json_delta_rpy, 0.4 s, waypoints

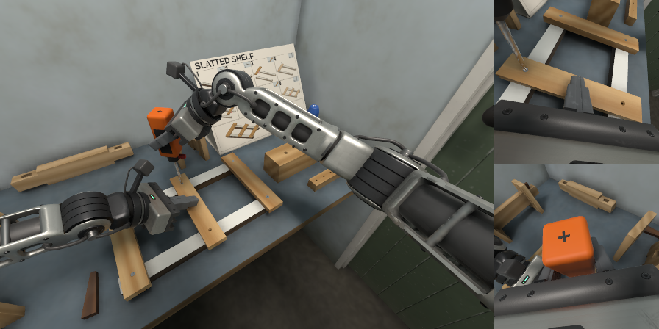R 517 164 188, 15 80 -58, 98 -18 0, 42. L 440 110 51, 52 -64 -56, -77 -63 0, 0. Base. Camera 122 -5 457, 74 -5 -68, -6 -100 0

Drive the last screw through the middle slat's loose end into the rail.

{"right": {"position": {"x": 2.6, "y": -12.1, "z": 45.3}, "rotation": {"roll": -0.3, "pitch": 0.0, "yaw": -0.6}, "grip": 0.01}, "left": {"position": {"x": 0.5, "y": 0.6, "z": 8.1}, "rotation": {"roll": 0.5, "pitch": 0.5, "yaw": 0.0}}, "base": {"forward": -0.6, "left": 0.0, "turn_left": 0.0}}
